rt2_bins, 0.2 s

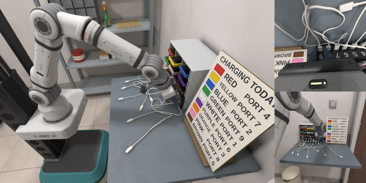R 713 -97 38, 50 5 -87, -11 99 0, 21. Camera 559 -555 508, -3 75 -66, 100 0 -5

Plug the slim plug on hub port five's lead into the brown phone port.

0 122 128 139 128 127 114 207
